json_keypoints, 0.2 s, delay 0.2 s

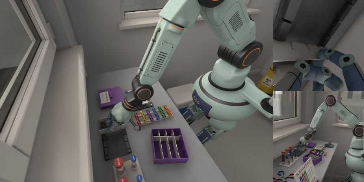R 573 21 51, 58 -1 -81, 81 -2 58, 13, tips 0 28 101, 7 4 146, -7 3 146. Base. Camera 565 369 595, -23 -68 -69, -95 32 -1
{"arm": {"points": [503.3, 23.2, 148.6, 559.4, 21.9, 41.2, 586.6, 21.0, 60.7], "thumb": [0.0, 28.4, 100.6], "index": [7.1, 3.6, 146.4], "middle": [-7.0, 3.5, 146.4]}, "base": [0.0, 0.0, 0.000]}

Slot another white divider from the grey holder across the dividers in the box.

{"arm": {"points": [484.8, 36.9, 213.7, 552.3, 33.4, 114.1, 567.8, 32.4, 126.6], "thumb": [0.0, 28.3, 100.6], "index": [1.4, 2.8, 143.7], "middle": [-1.5, 2.7, 143.8]}}
